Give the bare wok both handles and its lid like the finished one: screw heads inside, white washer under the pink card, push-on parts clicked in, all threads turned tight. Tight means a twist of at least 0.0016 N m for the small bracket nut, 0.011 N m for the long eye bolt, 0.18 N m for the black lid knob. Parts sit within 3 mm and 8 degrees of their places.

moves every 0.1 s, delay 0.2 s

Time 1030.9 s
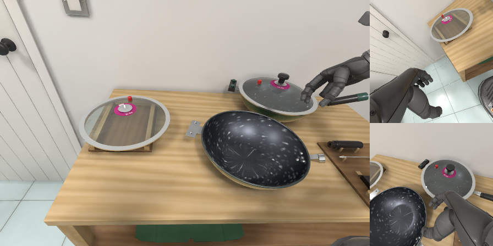C539 R603564359453582467502538593054t515512624i523581625m506581625r490540566l479539559e626543279 L403563275505597474517474405066t515494624i521412626m504413625r488412622l473413610e372553207 E470533

R555509482507503491500
R555510482507502490500
R554512482507501490500
R554513482507500489500
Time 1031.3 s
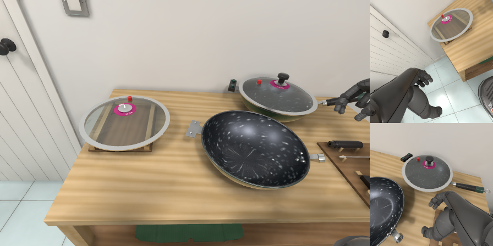C539 R624568353461589476509530595054t515512624i523581625m506581625r490540566l479539559e628541269 L403564275505597474517474405066t515494624i521412626m504413625r488412622l473413610e371553207 E470533

R553513483507499489500
R553514483507498489500
R552516483507497489500
R552517483507496488500
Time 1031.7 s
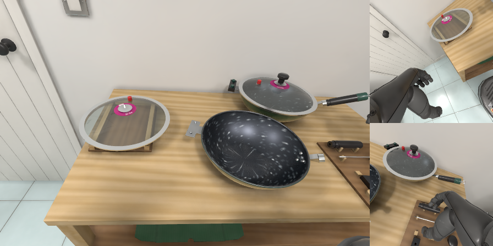C539 R647574346475596486512518598054t515512624i523581625m506581625r490540566l479539559e630541261 L403564275505597474517474405066t515494624i521412626m504413625r488412622l473413610e371553207 E470533

R551517484507495488500
R549518484507494488500
R540521487506495490500
R530525490504497493500
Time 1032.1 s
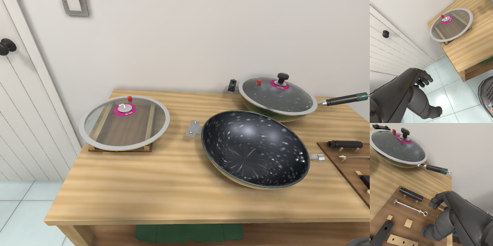C539 R673583339493600496507504600054t515512624i523581625m506581625r490540566l479539559e631548257 L403563275505597474517474405066t515494624i521412626m504413625r488412622l473413610e371553207 E470533

R516523495502498496500
R505517499
R499508501
hold
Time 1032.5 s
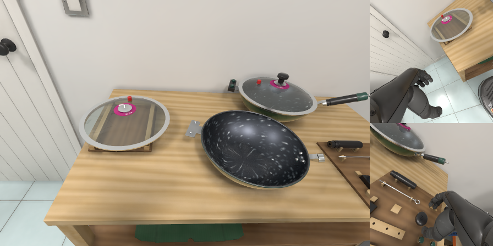C539 R682592336499600500504500600054t515512624i523581625m506581625r490540566l479539559e631552257 L403563275505597474517474405066t515494624i521412626m504413625r488412622l473413610e371553207 E470533

R498499500
hold
hold
hold
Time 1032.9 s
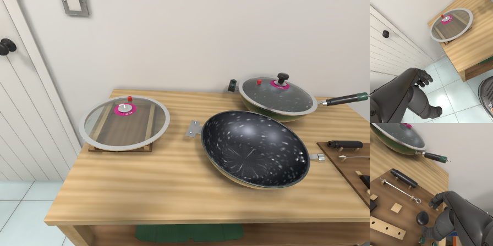C539 R682594336500600500504500600054t515512624i523581625m506581625r490540566l479539559e631553257 L403563275505597474517474405066t515494624i521412626m504413625r488412622l473413610e371553207 E470533

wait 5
R497497500
R496497501
hold
hold
hold
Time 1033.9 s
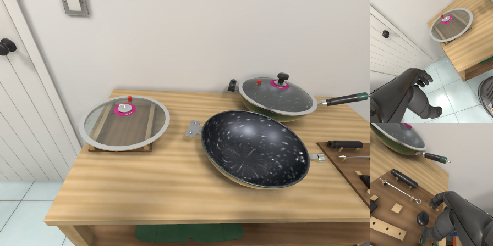C539 R681593337499600500504500600054t515512624i523581625m506581625r490540566l479539559e631553257 L403563275505597474517474405066t515494624i521412626m504413625r488412622l473413610e371553207 E470533

R499503500
R499508500
R499513500
R499516500
